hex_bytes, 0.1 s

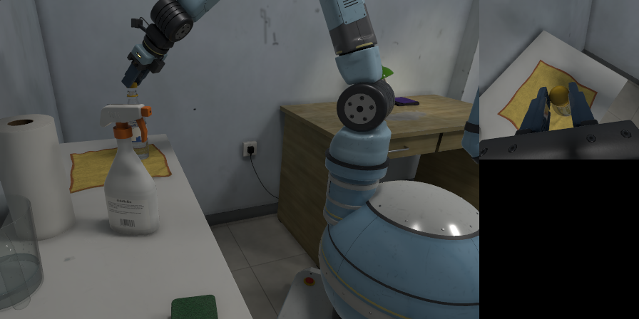R -308 175 958, -62 74 26, 39 0 92, 30. Camera 419, 1 40 92, 100 -2 0

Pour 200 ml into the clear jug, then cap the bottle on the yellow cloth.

7E9808827800800800FFF
